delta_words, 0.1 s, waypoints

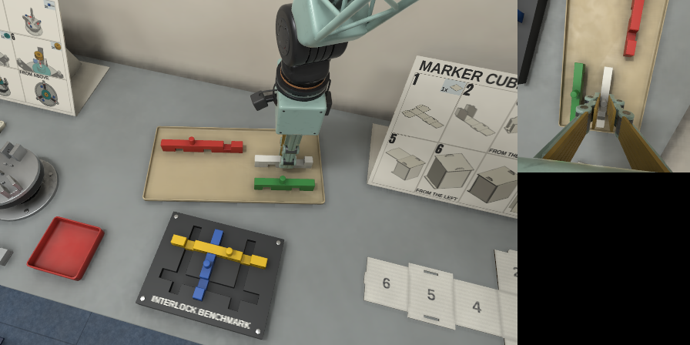R 87 645 411, 0 100 0, 1 0 100, 17. Base. Camera 688, 3 87 49, 100 -3 0

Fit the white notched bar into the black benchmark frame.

R left 2 up 53 near 8 tipaway 0 close 17 B500500500
